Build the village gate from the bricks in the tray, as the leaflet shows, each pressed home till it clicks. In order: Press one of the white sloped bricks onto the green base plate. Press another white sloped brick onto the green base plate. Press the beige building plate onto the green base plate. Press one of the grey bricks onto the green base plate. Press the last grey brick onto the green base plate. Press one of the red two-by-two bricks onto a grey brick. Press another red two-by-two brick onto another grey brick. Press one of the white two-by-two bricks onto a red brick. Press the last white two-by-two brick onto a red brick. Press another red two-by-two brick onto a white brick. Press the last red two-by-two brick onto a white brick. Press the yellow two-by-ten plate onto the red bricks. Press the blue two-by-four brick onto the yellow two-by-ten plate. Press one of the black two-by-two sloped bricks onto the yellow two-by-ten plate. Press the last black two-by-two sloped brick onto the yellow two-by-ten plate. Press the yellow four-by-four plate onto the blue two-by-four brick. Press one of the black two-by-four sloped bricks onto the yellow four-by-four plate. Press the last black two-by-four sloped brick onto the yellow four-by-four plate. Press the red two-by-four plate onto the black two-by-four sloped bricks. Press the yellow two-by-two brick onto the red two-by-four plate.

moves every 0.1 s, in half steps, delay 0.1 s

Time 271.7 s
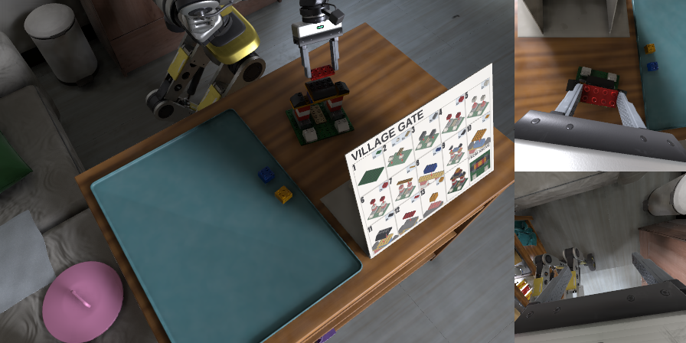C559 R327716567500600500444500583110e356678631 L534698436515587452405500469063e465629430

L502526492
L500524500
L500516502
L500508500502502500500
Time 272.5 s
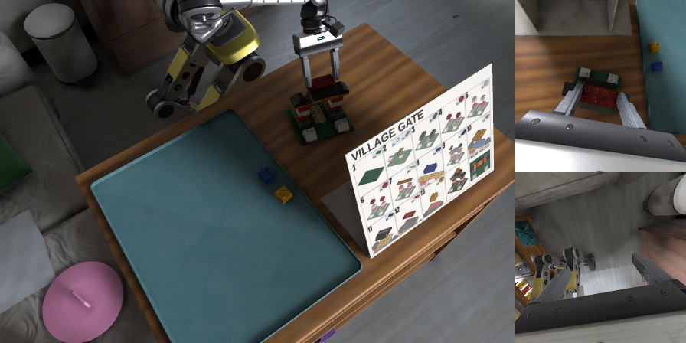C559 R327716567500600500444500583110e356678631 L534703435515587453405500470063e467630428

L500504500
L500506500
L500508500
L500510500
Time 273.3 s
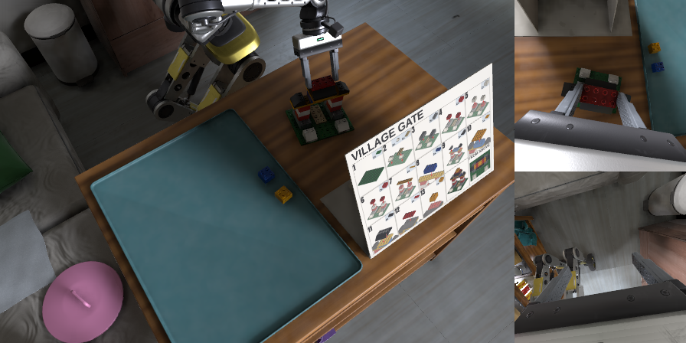C559 R327717567500600500444500583110e356678631 L534705435516586452405501470063e468632427

Le511516485
hold
hold
L500514500502500502500
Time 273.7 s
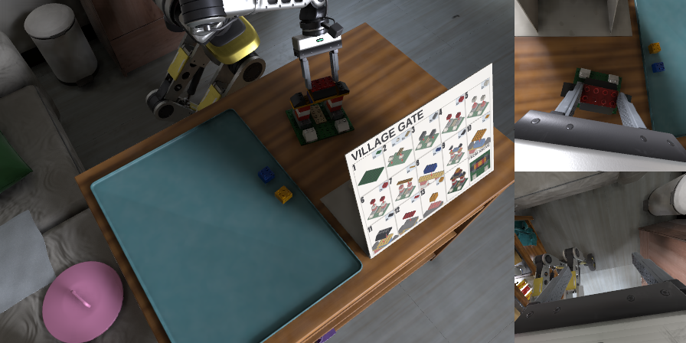C559 R327717567500600500444500583110e356678631 L534705435516586451405501470063e469634425

L500502500500500500500
L500500500
L500500500498500500510
hold
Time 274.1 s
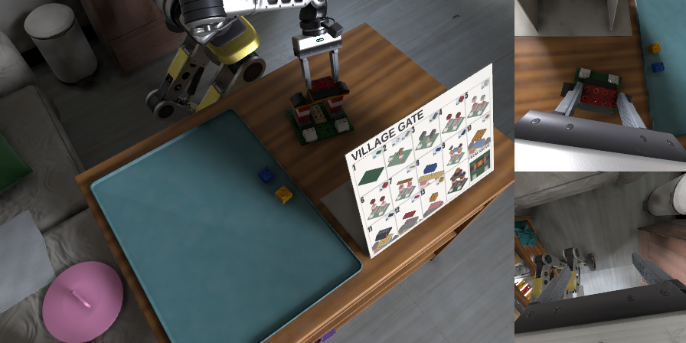C559 R327716567500600500444500583110e356679631 L534705435516586451405501470063e468634425

hold
hold
L500496500500498500500
L500480498502496500500
L498464492504490500500
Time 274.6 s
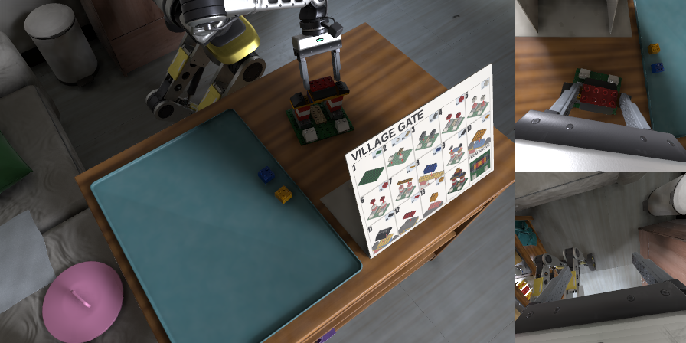C559 R327716567500600500444500583110e356678631 L534705435516585450405500469073e468633425

L493468476506476502500
L488482459508464504500
L481498445510454507500
L476506437513448509500
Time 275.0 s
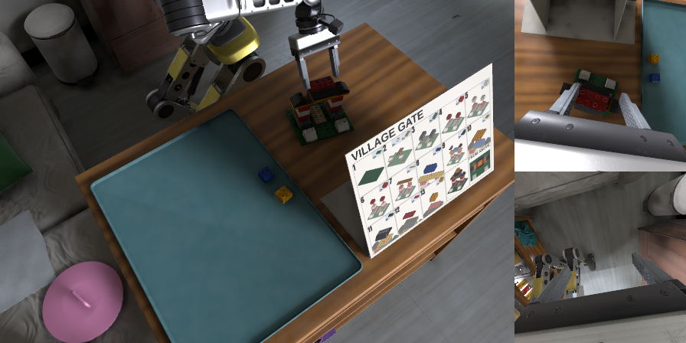C559 R327716567500600500444500583110e356678631 L533699430523587457411501455073e458637421

L474510433513444509500
L472512431511442511489
L472514433509440514500
L472516431507440514500
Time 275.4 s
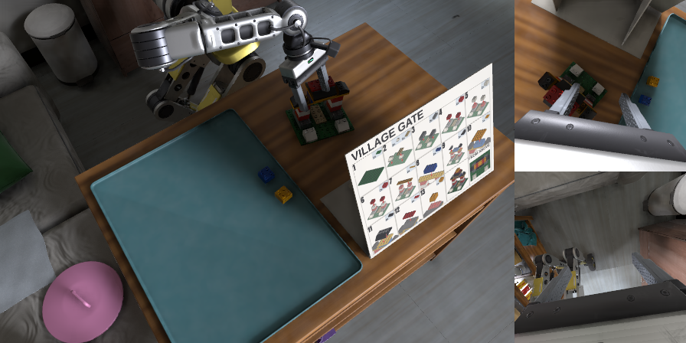C559 R327716567500600500444500583110e356678631 L528701416530592476436501424064e441650413

L470518432505442514500
L468520432503442516500
L470522434503442516500
L470528434501440518500
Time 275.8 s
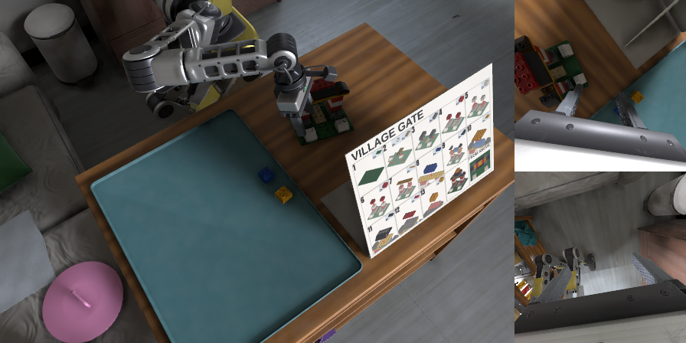C559 R327716567500600500444500583110e356678631 L521704402527596493473501404062e435662409

L470534434499440516500
L470538436497442516500
L470544438495442516500
L473548441495442516500
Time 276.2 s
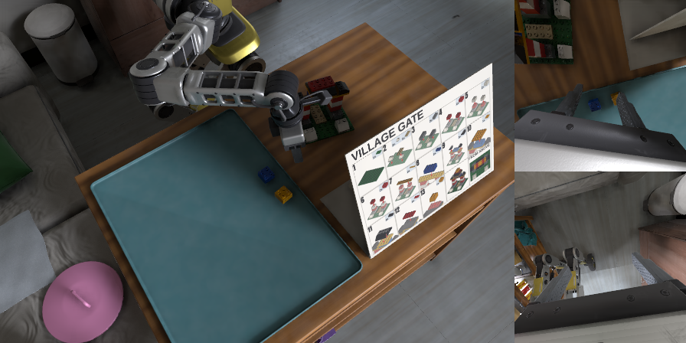C559 R327716567500600500444500583110e356678631 L515711388516599503516501401062e438668406

L477550447493446514500
L479548453493450512500
L482540459492458508500
L486530467494466506500
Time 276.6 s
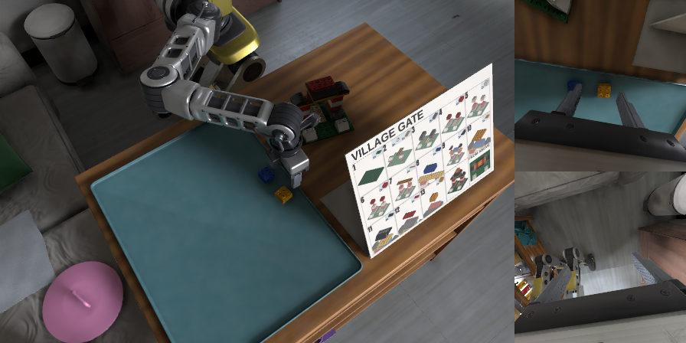C559 R327716567500600500444500583110e356678631 L510722376504600503553501415062e442672404

L493516482496480504500
L498506494
hold
hold
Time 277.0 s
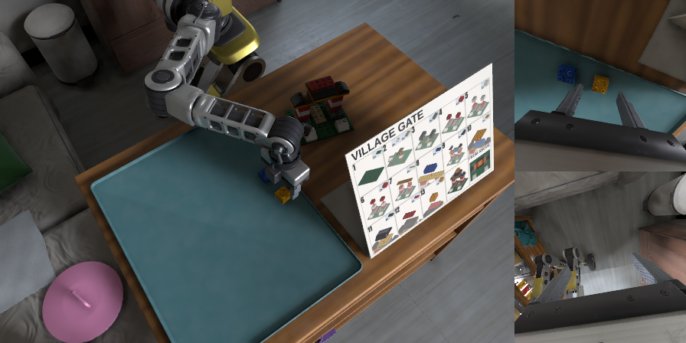C559 R327716567500600500444500583110e356678631 L508726372500600501566500425062e443673404

hold
hold
hold
L498500500
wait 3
L502522500498502500500
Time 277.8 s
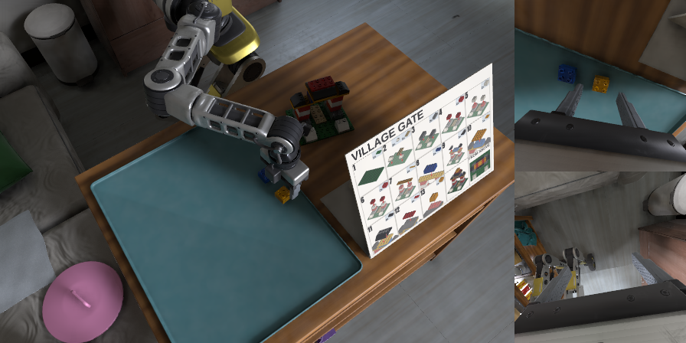C559 R327716567500600500444500583110e356678631 L507726372500600501566500425062e443673404

L502544498
L500550498
L500542500
L500530502
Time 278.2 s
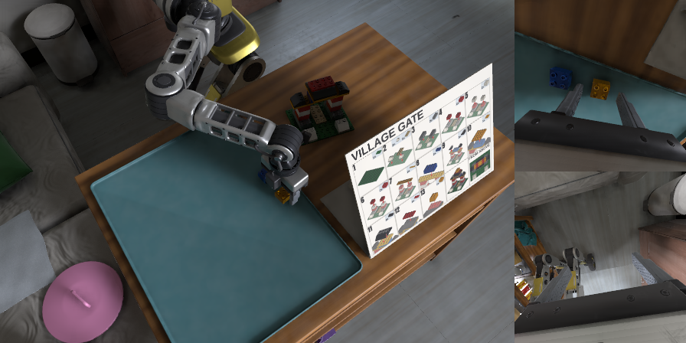C559 R327716567500600500444500583110e356678631 L508734371500600500565500424062e443675403

L500520500
L500510500
L500506500
hold
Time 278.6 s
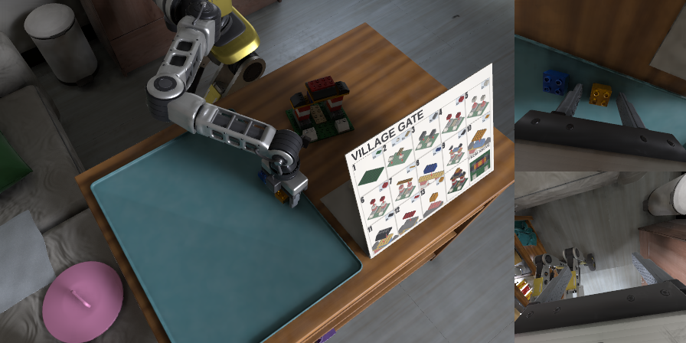C559 R327716567500600500444500583110e356678631 L508738372500600500565500424062e443677403

hold
L500500500500500500460
L500500500500500500460
L500500500500500500460
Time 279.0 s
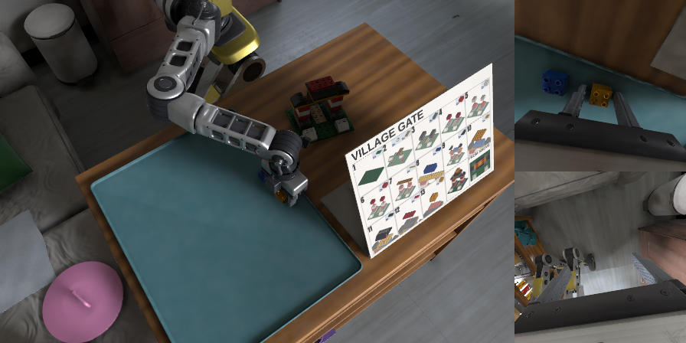C559 R327716567500600500444500583110e356678631 L508738372500600500565500424035e443677403

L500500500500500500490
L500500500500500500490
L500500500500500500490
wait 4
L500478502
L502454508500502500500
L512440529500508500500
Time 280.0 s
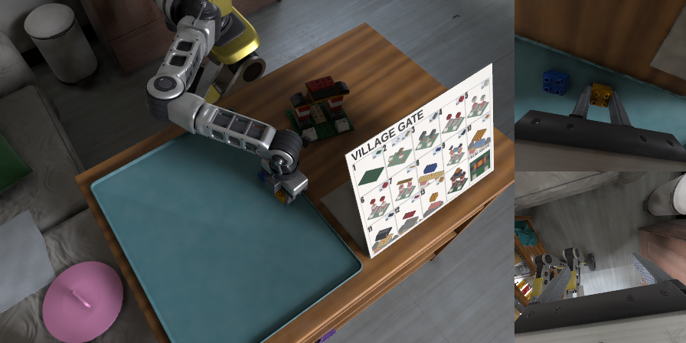C559 R327716567500600500444500583110e356678631 L508737372500600500565500424031e443677403

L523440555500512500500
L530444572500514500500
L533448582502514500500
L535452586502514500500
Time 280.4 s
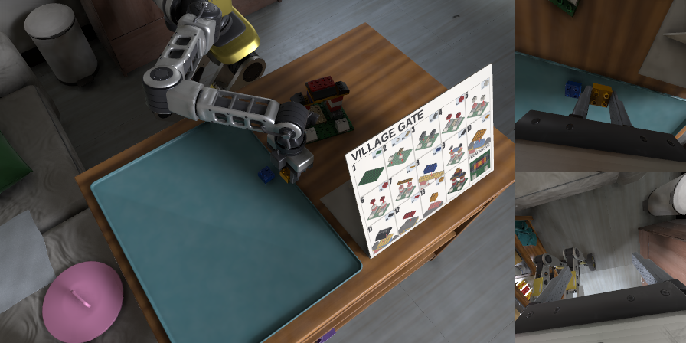C559 R327716567500600500444500583110e356678631 L512724382500600499559499419031e443671404

L535456586502514500500e524484501
L535456586500514500500e530484500
L535456586500516500500e536484500
L535454586502516500500
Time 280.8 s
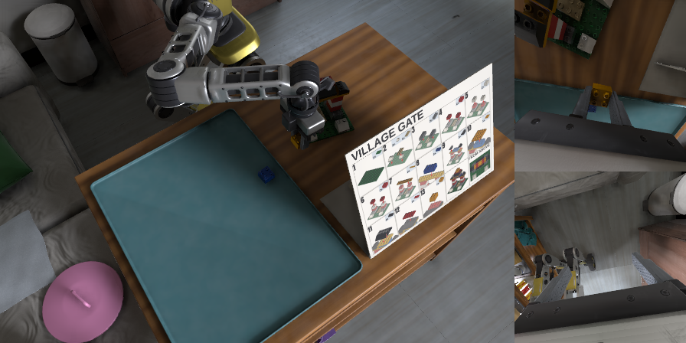C559 R327716567500600500444500583110e356679631 L519714400500600499550499414031e447667405

L535456586502514500500
L535456586502514500500e549464511
L535456586500514500500e549454517
L533458580500514500500e549464517
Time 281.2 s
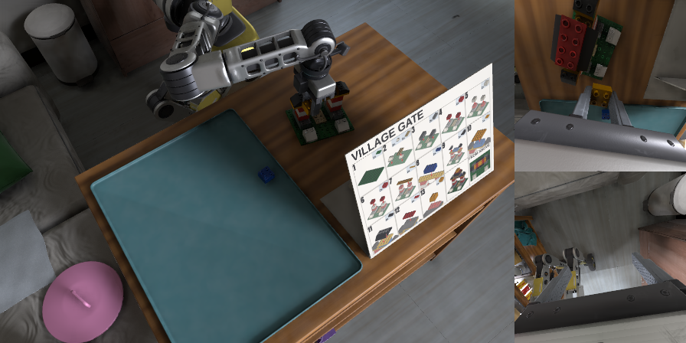C559 R327716567500600500444500583110e356678631 L527704418500600500540500409031e457661406

L530464570502512500500e547476513
L523472555502510500500e535474516
L516480539502506500500e519468519
L509488522e509478514
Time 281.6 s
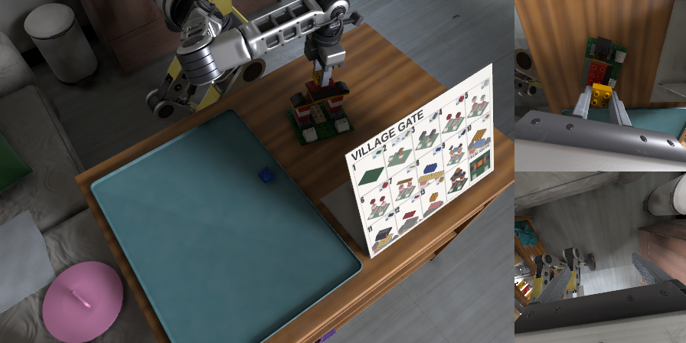C559 R327716567500600500444500583110e356678631 L533697433500600500532500405031e466654409

hold
L500500500500502500500
hold
hold
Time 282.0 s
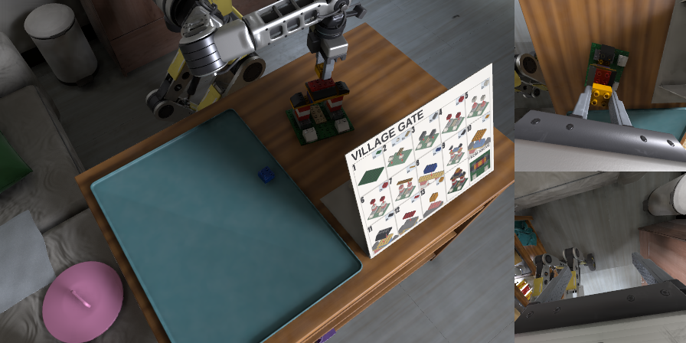C559 R327716567500600500444500583110e356678631 L534695436500600500531500405031e467651411

L500510498
L500520500498500498500
L500528500
L500528500
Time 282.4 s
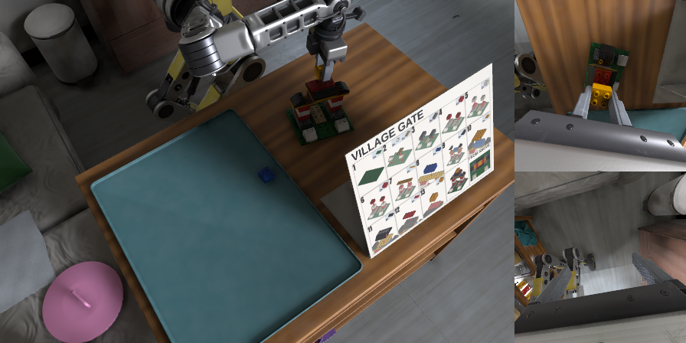C559 R327716567500600500444500583110e356678631 L534697436500600500530500405031e467652411

L500524500
L500516500
L500508500
hold
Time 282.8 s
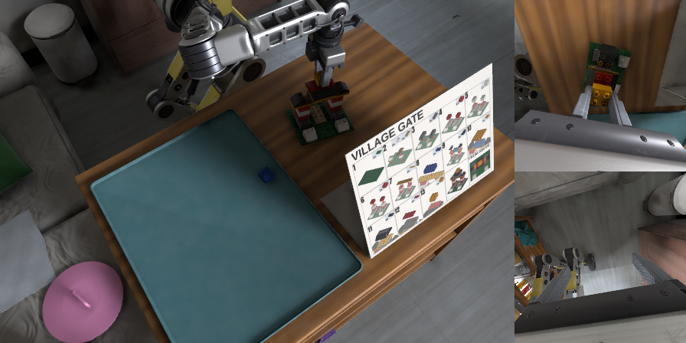C559 R327716567500600500444500583110e356678631 L534702436500600499530499405031e467653410

hold
hold
L502502500
hold
hold
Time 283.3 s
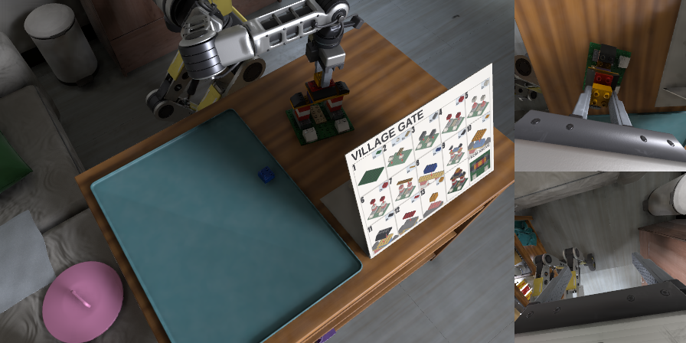C559 R327716567500600500444500583110e356678631 L534703436501600499530499405031e467653410

hold
L500502500
L500504500
L500506500
L500510500
L500516500
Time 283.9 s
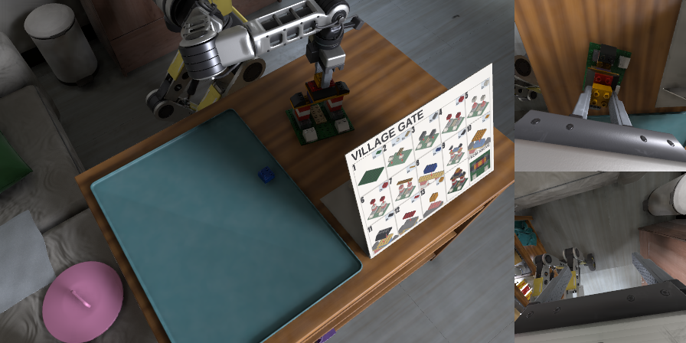C559 R327716567500600500444500583110e356678631 L534703436501600499530499405031e467653410

L500520500
L500518500
hold
hold
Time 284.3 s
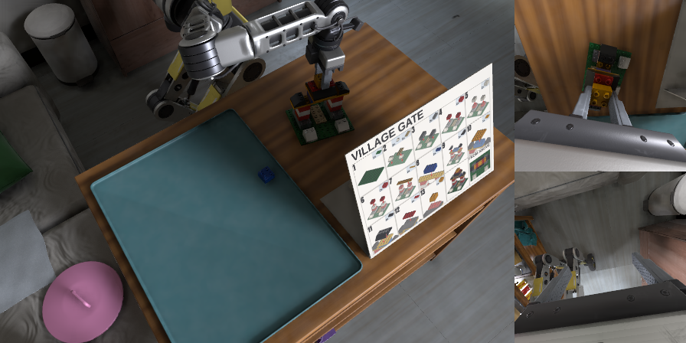C559 R327717567500600500444500583110e356678631 L534704436501600499530499405031e467653410

L500508500
L500502500500500500500
L500500500
L500500500500500500510
hold
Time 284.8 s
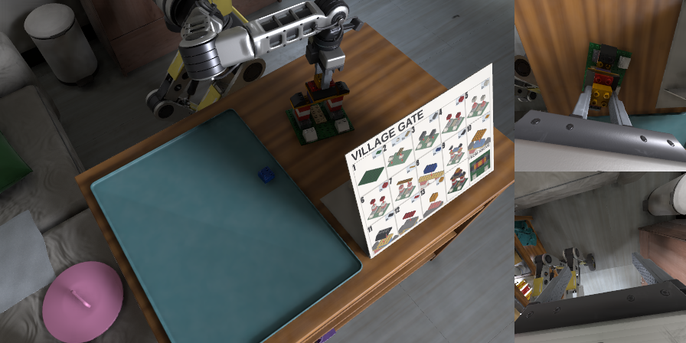C559 R327716567500600500444500583110e356679631 L534704436501600499530499405032e467653410

hold
hold
L500496500
L500480500
L498462498
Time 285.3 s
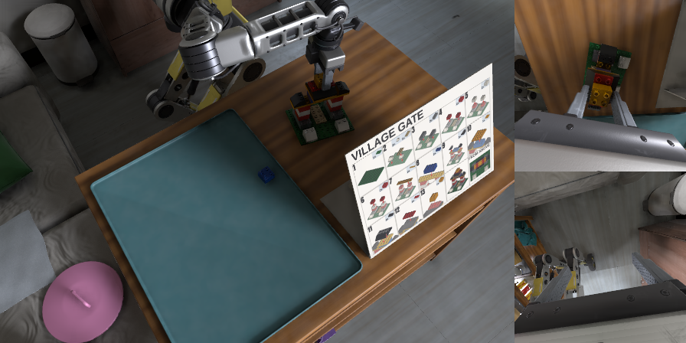C559 R327716567500600500444500583110e356678631 L534704436501600500530499405041e467653410

L489444487
L479438475
L463452454
L451472439500500500540e436486506
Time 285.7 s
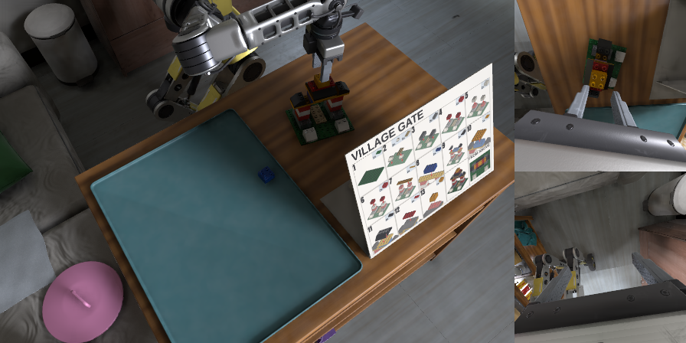C559 R327716567500600500444500583110e356678631 L531692432501600499530499405041e464651411

L448488437500500500540e432488506
L453494445500500500540
L463498456500500500529
L474498467e472496508
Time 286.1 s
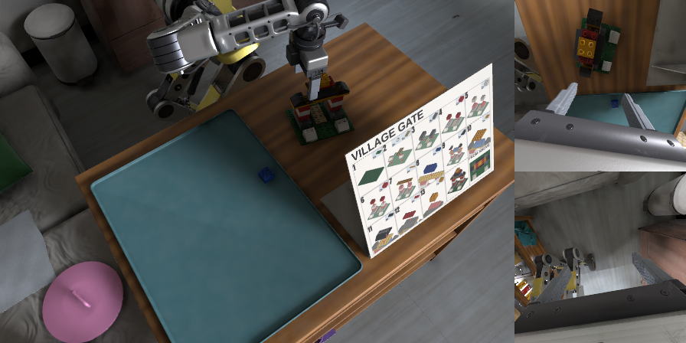C559 R327716567500600500444500583110e356678631 L521689420501600500530500405096e451650411

L487498483e484490509
hold
hold
hold
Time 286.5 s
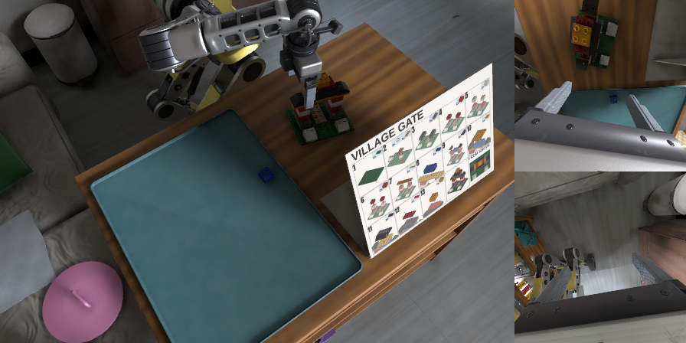C559 R327716567500600500444500583110e356678631 L518689417501600500530499405100e447649412

hold
hold
hold
hold
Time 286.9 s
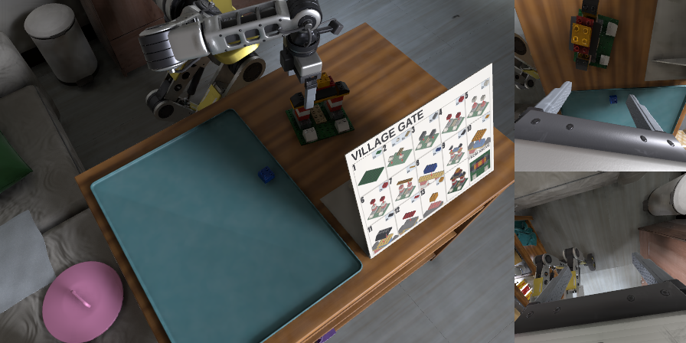C559 R327716567500600500444500583110e356678631 L518689417501600500530499405100e447649412

hold
hold
hold
hold
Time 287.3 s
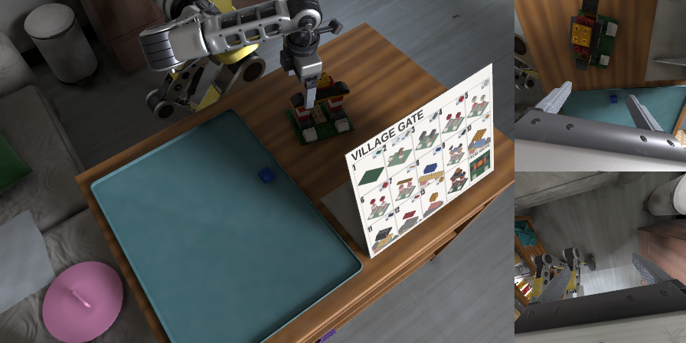C559 R327716567500600500444500583110e356678631 L518689417501600500530499405100e447649412

done
